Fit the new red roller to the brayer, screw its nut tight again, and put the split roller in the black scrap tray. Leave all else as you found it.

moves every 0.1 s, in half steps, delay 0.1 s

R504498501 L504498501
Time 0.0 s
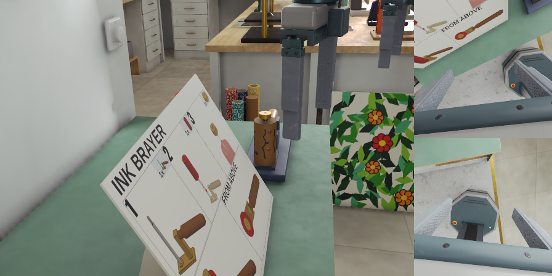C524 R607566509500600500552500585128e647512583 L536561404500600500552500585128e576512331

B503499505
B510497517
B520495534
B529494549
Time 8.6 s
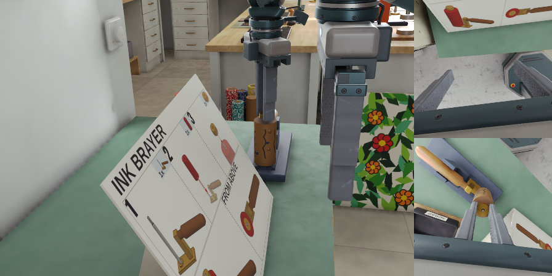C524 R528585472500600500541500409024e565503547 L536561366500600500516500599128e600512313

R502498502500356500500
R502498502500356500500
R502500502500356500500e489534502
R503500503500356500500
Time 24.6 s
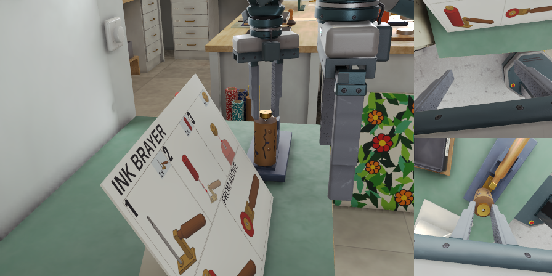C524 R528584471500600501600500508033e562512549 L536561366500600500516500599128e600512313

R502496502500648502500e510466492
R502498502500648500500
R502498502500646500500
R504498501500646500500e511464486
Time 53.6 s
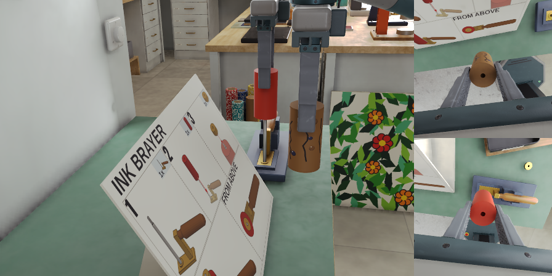C524 R528567471500600500523500597047e562511549 L535561403500600500523500597049e582495332

R504578501
R503586503
R504588501
R502582500
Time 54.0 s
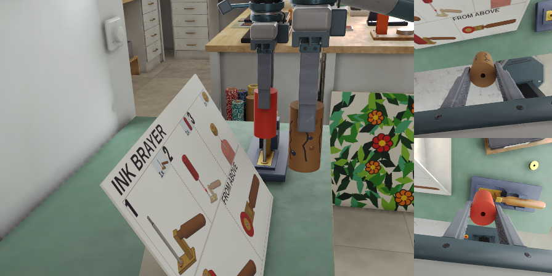C524 R528579471500600500523500597047e561518550 L535561403500600500523500597049e582495332

R502568500
R504552501
R503532503
R503520503
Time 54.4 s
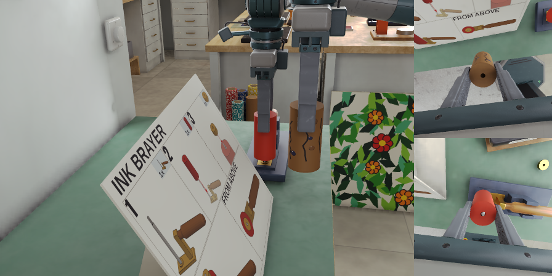C524 R528591471500600500523500597047e559526551 L535561403500600500523500597049e582495332

hold
hold
hold
R502500500500500500519
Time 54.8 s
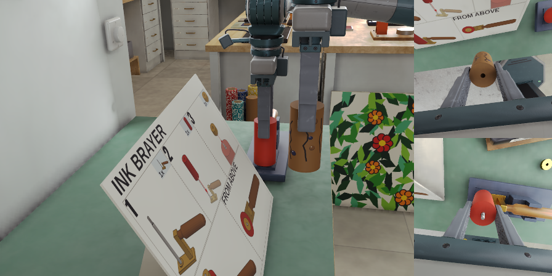C524 R528594471500600500523500597047e559528551 L536561403500600500523500597049e582495332

hold
hold
R503498503
R503496503
R503484503
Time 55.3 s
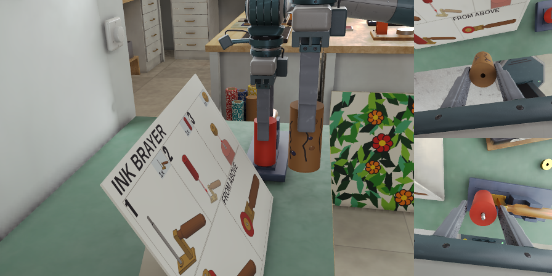C524 R528594471500600500523500597066e559528551 L535561403500600500523500597049e582495332

R502466502
R501440504e505462495
R498420510500500500495
R492420529
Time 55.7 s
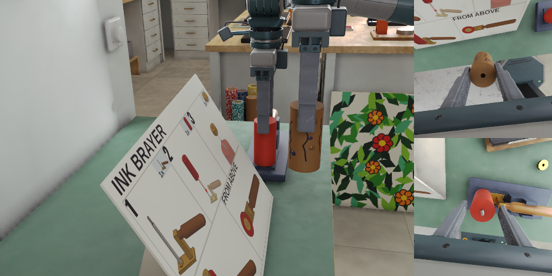C524 R528589472500600500523500597064e559525551 L535561403500600500523500597049e582495332

R480434555500500500494
R467462585
R456484607500500500496
R455508615
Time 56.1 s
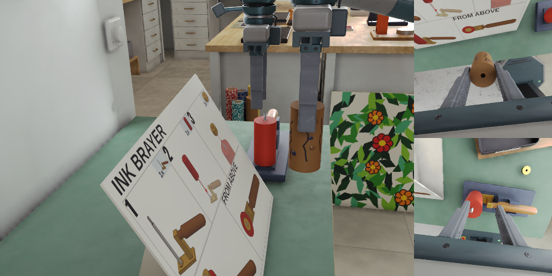C524 R524579480500600500523500597051e562519555 L536561403500600500523500597049e582495332

R455528613
R458552608
R460572600
R464588592
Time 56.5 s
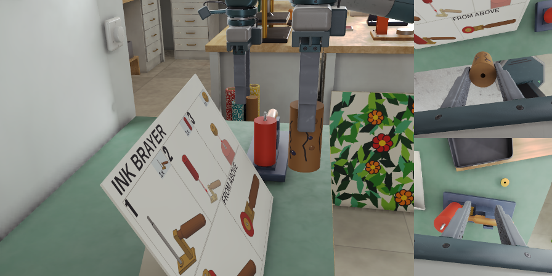C524 R516584498500600500523500597051e565523567 L536561403500600500523500597049e582495332

R467596585
R474602572
R482600553e507554524
R491586533
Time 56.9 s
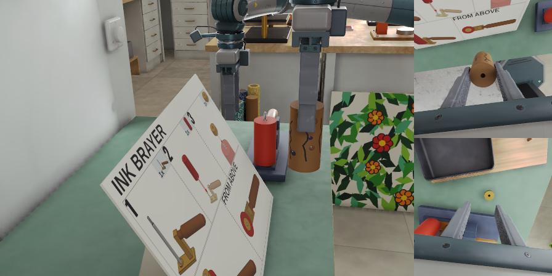C524 R511600511500600500523500597051e567533575 L535561403500600500523500597049e582495332

R497564516
R499538506
R502518502
hold
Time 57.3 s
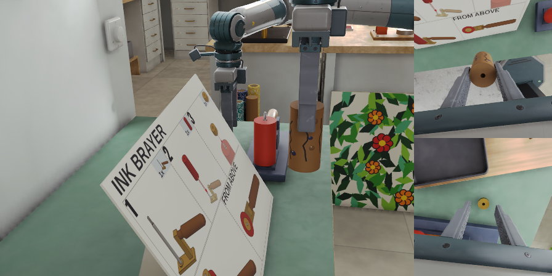C524 R510610514500600500523500597051e568539577 L536561403500600500523500597049e582495331

hold
hold
R502504502500502500497
R502510502500502500491
R502520502
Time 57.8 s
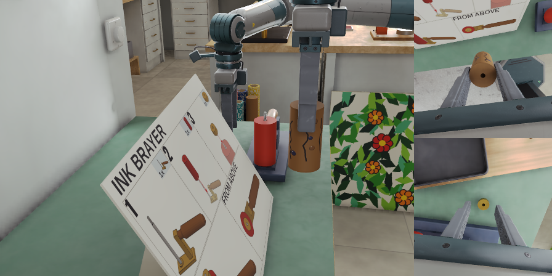C524 R510611514500600500523500597048e568539577 L536561403500600500523500597049e582495332

R502526502
R502528502
R502526502
R502518502
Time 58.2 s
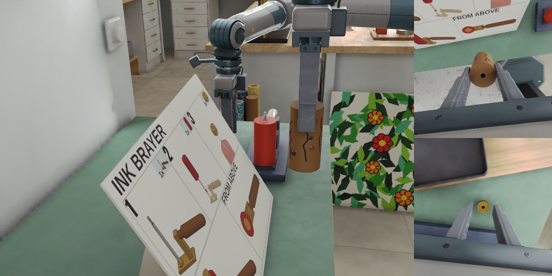C524 R510615514500600500524500597042e568541576 L536561403500600500523500597049e582495332

R502510502
R502504502
R502502502500500502460
R502500500500500502460
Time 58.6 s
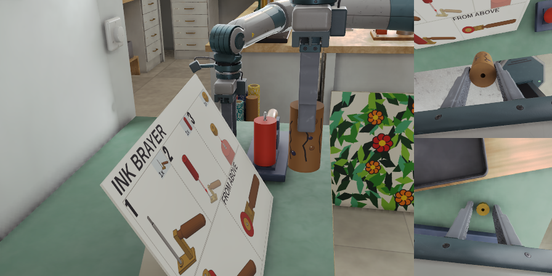C524 R510617515500600500524500597042e568543576 L536561403500600500523500597049e582495332

R502498500500500500463
hold
R502496500
R502484500
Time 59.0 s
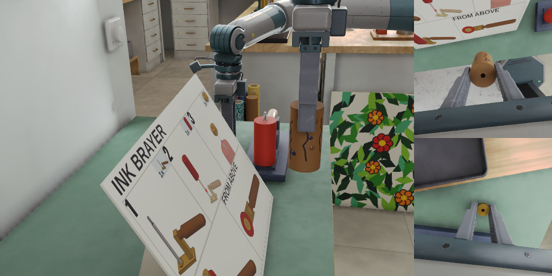C524 R509618515500600500524500597024e568543576 L536561403500600500523500597049e582495332

R504466501500498502500
R505434495500492502500
R509408488500484500500
R515388470500466500500
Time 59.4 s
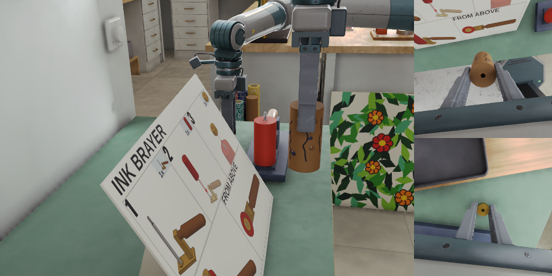C524 R510614514500600500522500597024e568541577 L535561403500600500523500597049e582495332

R521382451500448498500
R526380436500434500500
R530382427500424500500
R534390419500420500500
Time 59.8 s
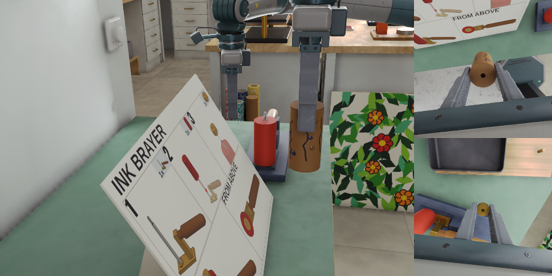C524 R512595508500600500498500600024e567531573 L536561403500600500523500597049e582495332

R538404410500418498500
R543428397500416500500e479460428
R548452383500416500500e476472419
R548470380500418500500e475482415
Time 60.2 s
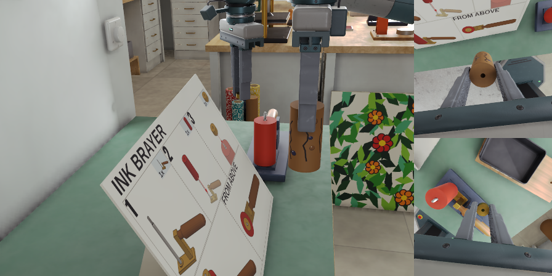C524 R517579493500600500454500589024e564523564 L536561403500600500523500597049e582495332

R548480381498424500500
R541484403498438500500
R532490429498456500500 L503496503
R519494459500474500500
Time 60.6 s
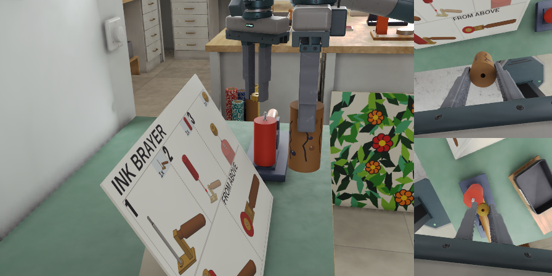C524 R524576474500600500421500561024e560520551 L535561403500600500523500597049e582495332

R510496482
hold
hold
hold
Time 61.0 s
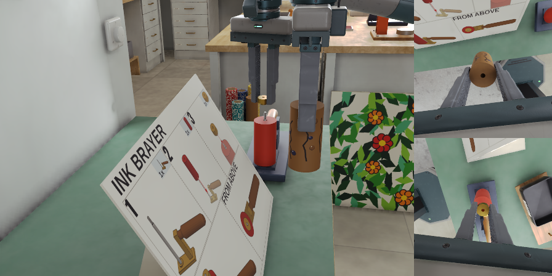C524 R526575469500600500415500552024e559520546 L536561403500600500523500597049e582495332

R505500505
R507506508
R509514514
R509522516
R509526514
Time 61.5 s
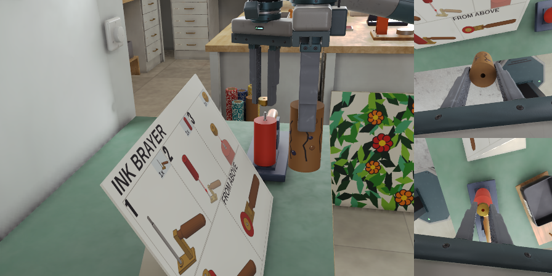C524 R527577470500600500415500552024e559520547 L536561403500600500523500597049e582495332

R506528510
R505528505
R503526503
R503520503
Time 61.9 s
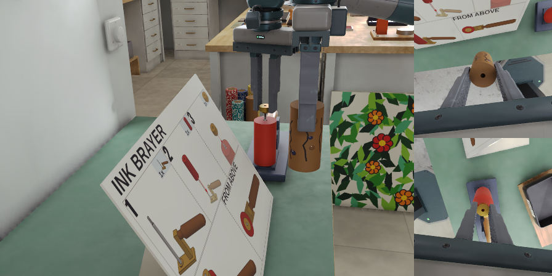C524 R528581471500600500415500552024e559523549 L536561403500600500523500597049e582495332

R503514503
hold
R502502500500508500500
R502500500500546500500
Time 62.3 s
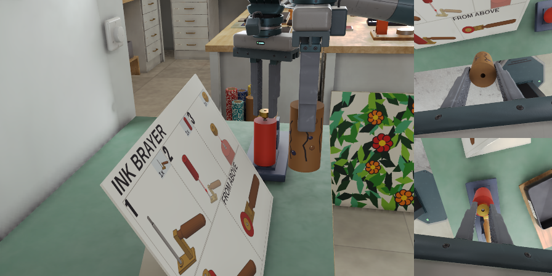C524 R528584471500600500415500552024e559525550 L536561403500600500523500597049e582495332

R502500500500590500500
R504500501500624500500e504484501
R504500501500640500500
R504500501500646500500
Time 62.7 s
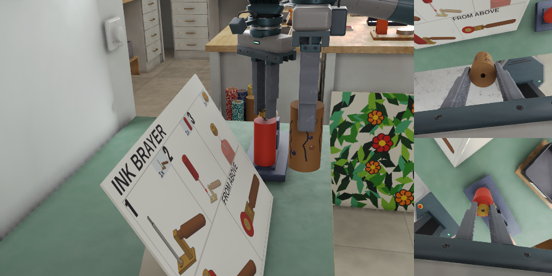C524 R528584471500600500448500586024e559524550 L536561403500600500523500597049e582495332

R502500500500646500500
R502500500500646500500
R502500500500646500500
R504500501500648500500e505474495
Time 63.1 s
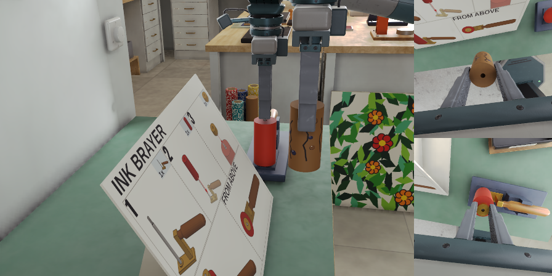C524 R528584471500600500527500596024e560520550 L536561403500600500523500597049e582495332

R504500501500648500500
R504500501500648500500
R502500500500646500500
R502500500500646500500
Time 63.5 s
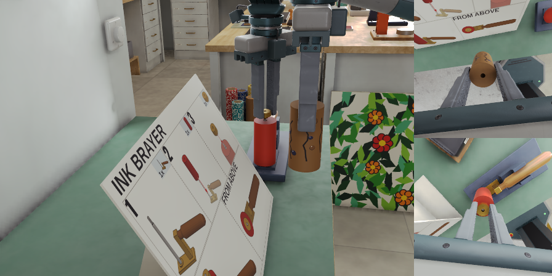C524 R528584471500600500589500545024e561516550 L536561403500600500523500597049e582495332

R502500500500646500500e506472491
R504500501500648500500
R504500501500648500500
R502500500500648500500
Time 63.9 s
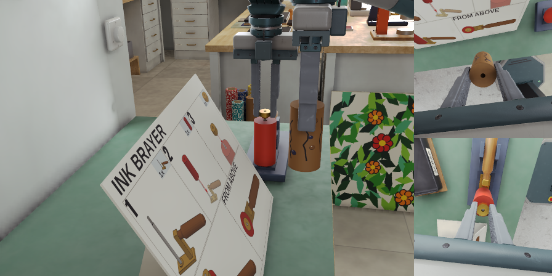C524 R528584471499600500594501466024e562511549 L536561403500600500523500597049e582495332

R502500500500648498500e509468488
R502500500500646498500
R504500501500646500500
R502500500500646500500
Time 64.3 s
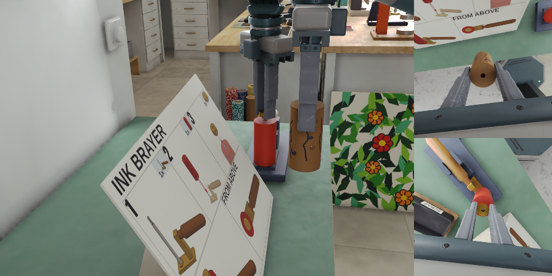C524 R528584471500600500539500408024e564506548 L536561403500600500523500597049e582495332

R502500500500648500500
R502500500500648500500
R502500500500648500500e515458479
R502500500500648500500
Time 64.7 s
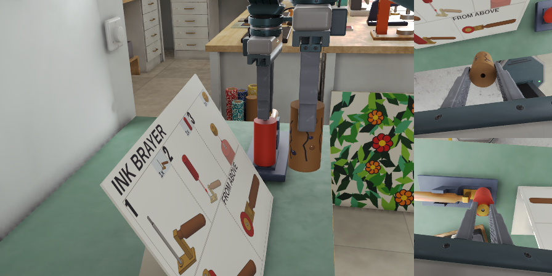C524 R528584471500600500459500409024e566500545 L536561403500600500523500597049e582495332

R502500500500646500500
R502498500500646500500
R502498500500640500500
R502498500500602500500
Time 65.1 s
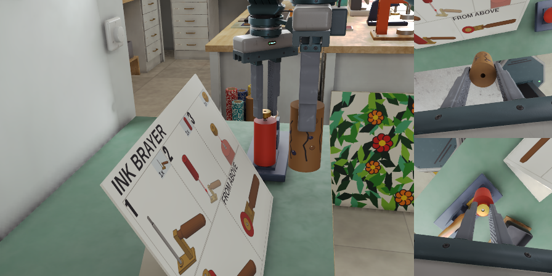C524 R528584471500600500405500468024e569492542 L536561403500600500523500597049e582495332

R502498500500558500500
hold
hold
hold
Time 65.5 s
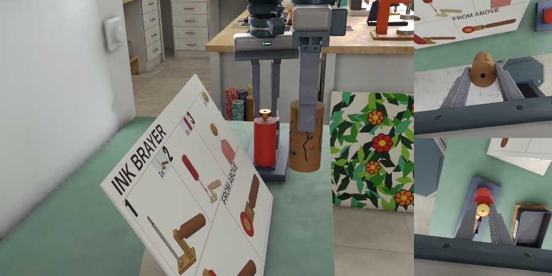C524 R528584471500600500400500502024e571488539 L536561403500600500523500597049e582495332

hold
R504498501500454500510
R504498501500408500509
R503500503500372500500
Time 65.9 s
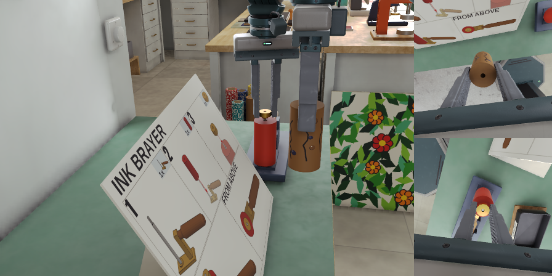C524 R528584471500600500400500492033e571488539 L536561403500600500523500597049e582495332

R501500504500358500500
R501500504500354500500
R502498502500354500500e482546519
R502498502500354500500
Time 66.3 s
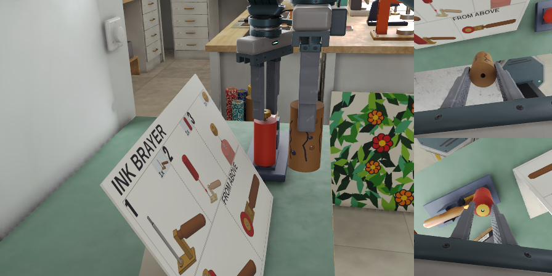C524 R528584471500600500435500424033e567496544 L536561403500600500523500597049e582495332

R503498503498354500500
R503498503498354500500
R503498503500352500500
R502498500500352500500e487538505
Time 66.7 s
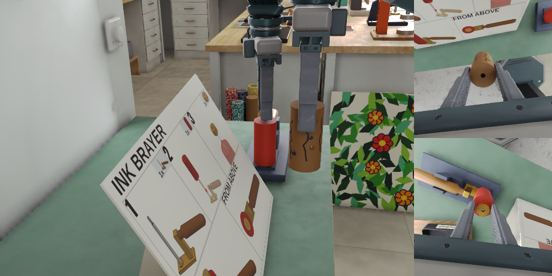C524 R528584471500600500511500401033e565503547 L536561403500600500523500597049e582495332

R502498500500352502500
R502498500500354500500
R502498502500354500500
R502500502500354500500
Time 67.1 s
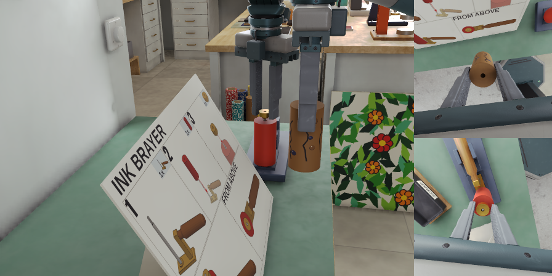C524 R528584471500600501581500441033e563508548 L536561403500600500523500597049e582495332

R502498502498354500500
R503500503498354500500e491532504
R504498501500352500500
R504498501500352500500
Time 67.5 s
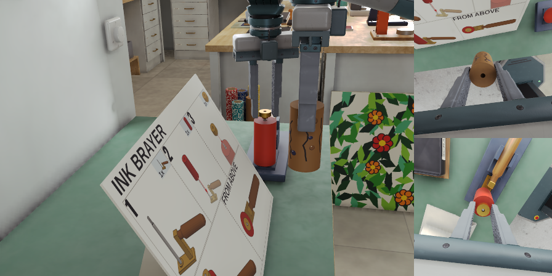C524 R528584471500600500598500519033e562514550 L536561403500600500523500597049e582495332

R504498501500352500500
R502498500500354500500
R502500502500354500500
R502498502500354500500e495522497
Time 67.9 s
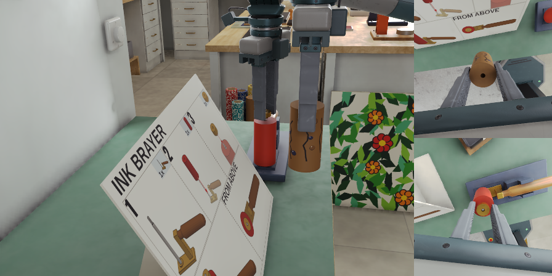C524 R528584471500600500553500585033e560519550 L536561403500600500523500597049e582495332

R503500503500352500500
R502496500500352502500
R504498501500352500500
R504498501500354500500
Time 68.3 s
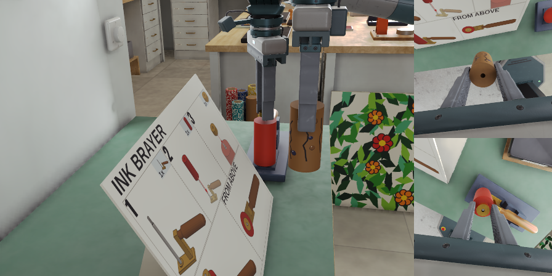C524 R528584471500600500474500596033e560522550 L536561403500600500523500597049e582495332

R503498503500368500467
R502498502500444500500
R502498502500532500500e500494498
R502498500500602500500
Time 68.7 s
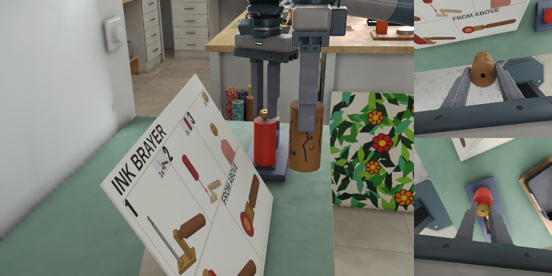C524 R528584471500600500425500566024e559525550 L536561403500600500523500597049e582495332

R504498501500634500500
R504498501500644500500
R504500501500646500500
R502500502500646500500e504480499
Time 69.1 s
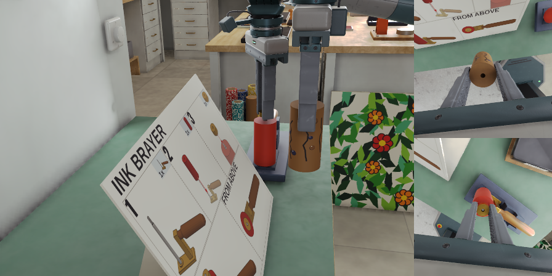C524 R528584471500600500487500599024e560523550 L536561403500600500523500597049e582495332

R502500502500648500500
R502500502500648500500
R504500501500648500500
R504500501500646500500e505474495
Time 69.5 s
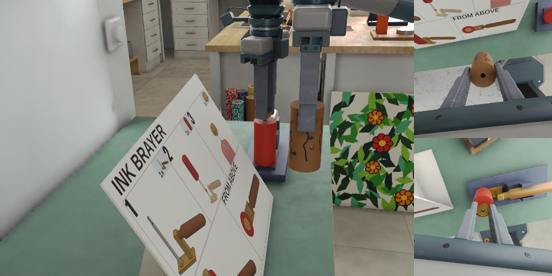C524 R528584471500600500564500577024e560519550 L536561403500600500523500597049e582495332

R504500501500646500500
R504500501500646500500
R504500501500648498500
R502500500500648498500
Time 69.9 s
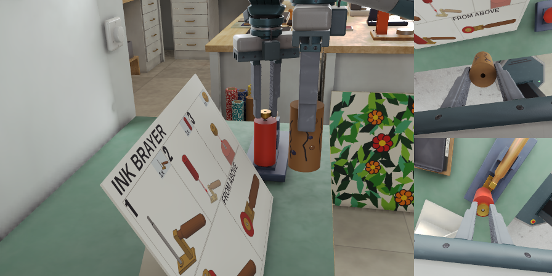C524 R528584471499600500600501506024e562514550 L536561403500600500523500597049e582495332

R502500500500648498500e507470487
R504500501500648500500
R504500501500646500500
R502500500500646500500
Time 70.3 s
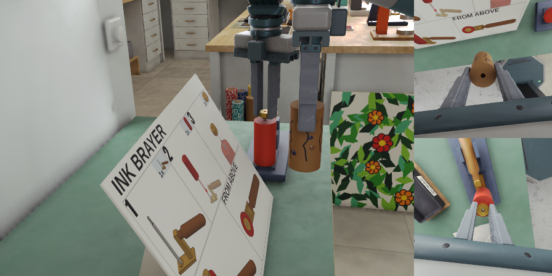C524 R528584471500600500572500431024e563509548 L536561403500600500523500597049e582495332

R502500500500646500500
R502500500500648500500e511464486
R502500500500648500500
R502500500500648500500
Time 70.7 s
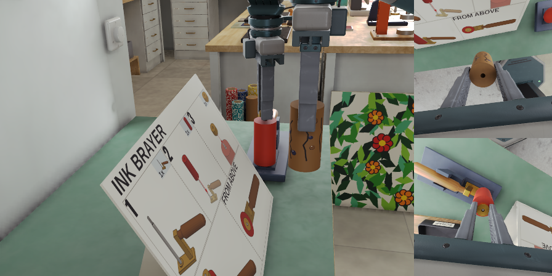C524 R528584471500600500499500400024e565504547 L536561403500600500523500597049e582495332

R502500500500648500500
R502500500500646500500
R502500500500646500500e516458475
R502500500500646500500
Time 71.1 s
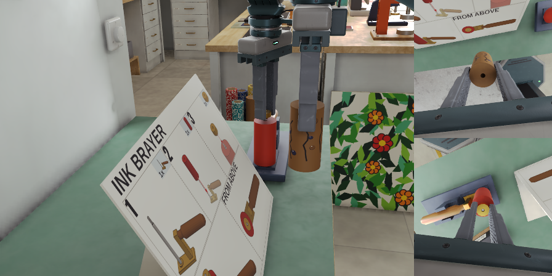C524 R528584471500600500426500433024e567497544 L536561403500600500523500597049e582495332

R504500501500640500500
R502500500500602500500
R502500500500558500500
hold
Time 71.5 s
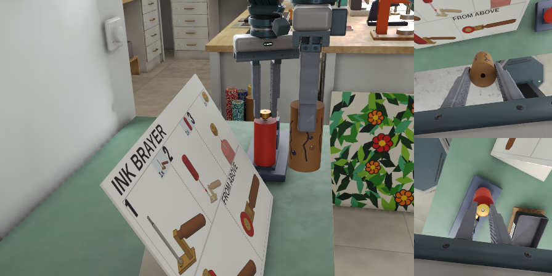C524 R528584471500600500400500497024e570490540 L536561403500600500523500597049e582495332

hold
hold
hold
R504500501500454500510
